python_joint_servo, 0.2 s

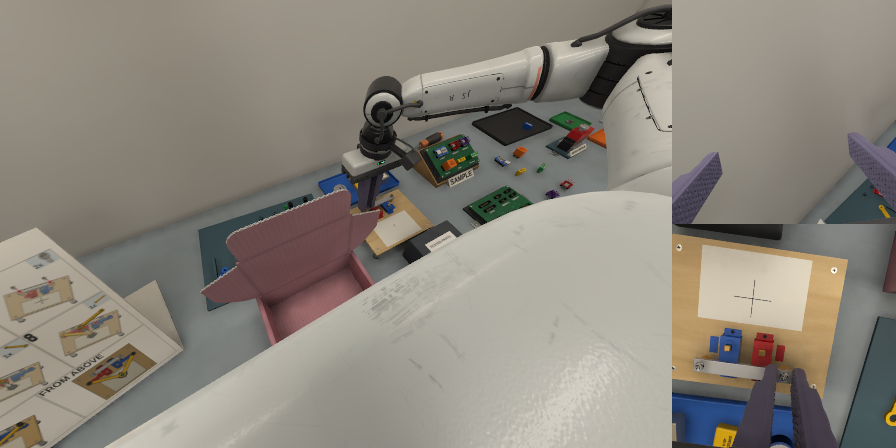R joints 104 60 -116 111 -89 74 -129, 422 -298 68, 0 0 -100, 3 100 0, 15. L joints 35 73 29 122 -73 78 -1, 407 295 513, 77 -58 -28, -63 -77 -13, 128. Torso joints 391. Base. Head -30 54. Camera 133 -37 510, 50 -30 -81, -51 -86 0
right.servo_j([1.809, 1.054, -2.027, 1.932, -1.546, 1.296, -2.259])
right.gripper.move(0.015)
left.servo_j([0.615, 1.271, 0.500, 2.122, -1.271, 1.369, -0.009])
left.gripper.move(0.128)
torso.move(0.391)
base.move(0.000, 0.000, 0.000)
head.move(-0.530, 0.947)

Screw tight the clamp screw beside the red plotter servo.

right.servo_j([1.809, 1.054, -2.027, 1.932, -1.546, 1.296, -2.257])
right.gripper.move(0.000)
